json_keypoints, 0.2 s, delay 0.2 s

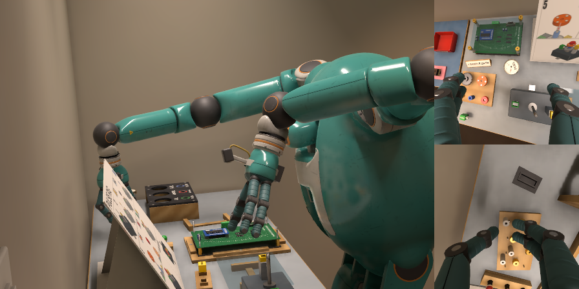R 611 -254 58, -5 -6 -100, -92 -38 7, 20, tips 0 -21 145, 12 17 146, -12 16 147. L 382 422 202, 43 23 -87, 6 -97 -23, 126, tips 0 75 145, 12 -74 147, -12 -74 147. Base. Camera 605 1688 600, -14 -97 -18, -99 16 -7
{"right": {"points": [616.5, -246.1, 178.0, 629.5, -246.1, 57.0, 592.2, -261.3, 59.7], "thumb": [0.0, -20.9, 145.4], "index": [11.5, 16.8, 146.3], "middle": [-11.5, 16.1, 146.6]}, "left": {"points": [330.6, 393.9, 306.4, 386.2, 350.8, 184.8, 377.7, 492.7, 218.3], "thumb": [0.0, 75.1, 145.4], "index": [11.5, -74.1, 146.5], "middle": [-11.5, -74.1, 146.5]}, "base": [0.0, 0.0, 0.000]}

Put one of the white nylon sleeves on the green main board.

{"right": {"points": [616.3, -246.4, 175.4, 629.0, -246.8, 54.5, 593.2, -261.4, 57.0], "thumb": [0.0, -18.1, 145.3], "index": [11.5, 17.3, 146.3], "middle": [-11.5, 17.1, 146.5]}, "left": {"points": [330.7, 394.0, 306.3, 386.2, 350.8, 184.7, 377.7, 492.8, 218.2]}, "base": [0.1, 0.0, 0.000]}
